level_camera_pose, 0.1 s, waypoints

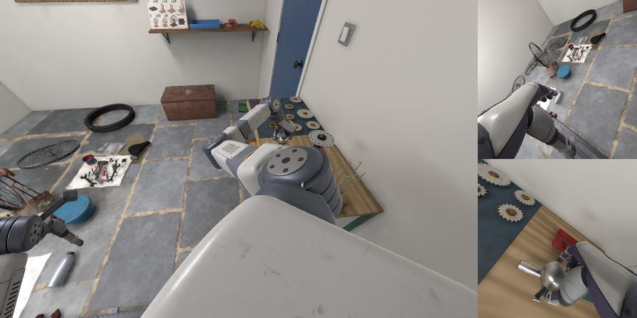R 235 559 643, -1 100 0, 100 1 0, 41, tips 15 8 124, 14 85 125, 6 44 68, -9 40 60, -21 40 55. L -526 518 154, 0 100 0, 88 0 -48, 96, tips 15 12 123, 21 -106 124, 4 -106 125, -13 -107 122, -28 -104 102. Base. Head -61 49. Camera 662, 0 75 66, 100 0 0
R559640411499600500600501500041t500500500i500500500m500500500r500500500l500500500 L369630288500600500588500452096t500500500i500500500m500500500r500500500l500500500 B500500500 E500500

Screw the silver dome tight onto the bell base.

R559640411500600500589500545042m500500504r500500501l500500503 L369629288
